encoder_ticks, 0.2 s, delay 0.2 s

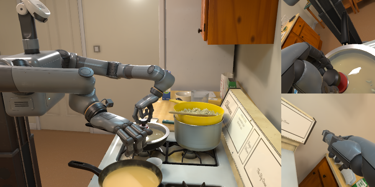R joints 110 121 -115 127 -143 62 -96, 504 -468 1164, 31 -26 -91, 71 -58 41, 0, tips 66 95 79, 27 81 104, 6 85 110, -16 79 105. L joints 69 31 -56 77 109 -106 -100, 525 40 1055, 0 0 -100, 95 33 0, 32, tips 17 -22 123, 26 -72 125, 6 -70 124, -13 -42 57. Torso joints 770. Base. Camera 568 -1065 1507, -5 96 -28, 100 4 -3
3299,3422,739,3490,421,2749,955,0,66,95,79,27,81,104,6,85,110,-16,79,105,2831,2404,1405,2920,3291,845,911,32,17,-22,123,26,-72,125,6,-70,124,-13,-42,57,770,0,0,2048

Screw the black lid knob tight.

3300,3422,740,3492,420,2751,955,0,66,95,79,27,81,104,6,85,110,-16,79,105,2805,2466,1415,2984,3311,947,1054,35,17,-21,123,26,-73,125,6,-71,124,-14,-42,57,770,0,0,2048
